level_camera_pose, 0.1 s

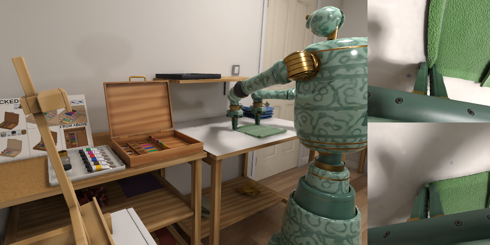R 537 383 1592, 4 100 -7, 52 -8 -85, 6. L 342 383 1464, 4 100 -7, 52 -8 -85, 6. Base. Camera 397, 0 23 97, 100 0 0
R634596648504600493552492415006 L586596616504600493552492415006 B500500500

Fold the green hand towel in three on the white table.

R634596648504600494552493415006 L585596616504600493552492415006
